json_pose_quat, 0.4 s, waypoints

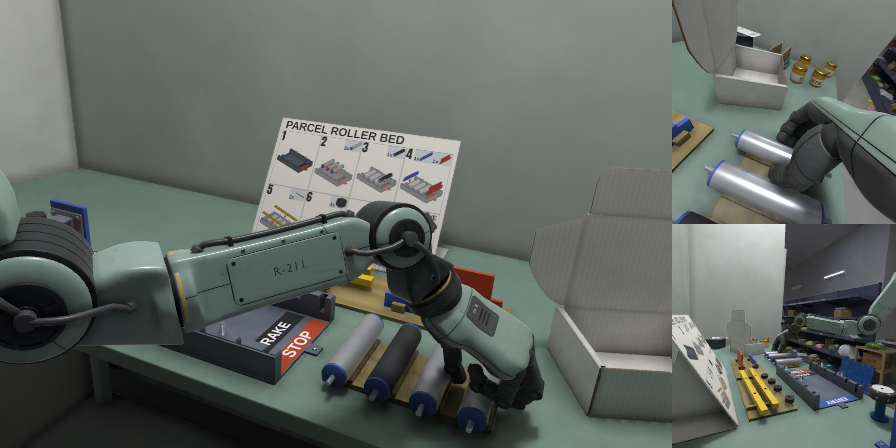R 623 -419 857, 33 7 -94, 11 -99 -4, 42, tips 20 25 148, 31 87 150, 8 86 150, -13 48 80. Camera 15 -529 1283, 81 46 -35, 51 -86 6
{"arm": {"position": [0.623, -0.419, 0.857], "rotation": [0.028, -0.983, -0.051, -0.172], "gripper": 0.042, "thumb": [0.020, 0.025, 0.148], "index": [0.031, 0.087, 0.150], "middle": [0.008, 0.086, 0.150], "ring": [-0.013, 0.048, 0.080]}}

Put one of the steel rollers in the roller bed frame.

{"arm": {"position": [0.624, -0.419, 0.855], "thumb": [0.020, 0.025, 0.149], "index": [0.031, 0.086, 0.150], "middle": [0.008, 0.086, 0.149]}}
